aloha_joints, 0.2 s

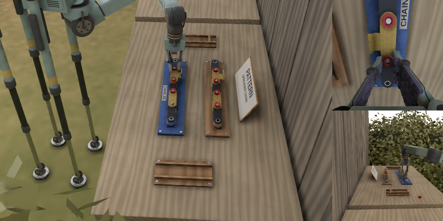R joints -43 108 83 105 71 92 17, 688 -104 73, 0 0 -100, -99 -15 0, 20. Torso joints 619. Base. Camera 952 -1498 1125, -16 71 -68, 98 21 -1
[-0.744, 1.887, 1.444, 1.834, 1.236, 1.604, 0.303, 0.17, 0.619, 0.000, 0.000, 0.000]

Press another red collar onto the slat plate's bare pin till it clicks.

[-0.741, 1.876, 1.460, 1.839, 1.247, 1.593, 0.302, 0.09, 0.618, 0.000, 0.000, 0.000]
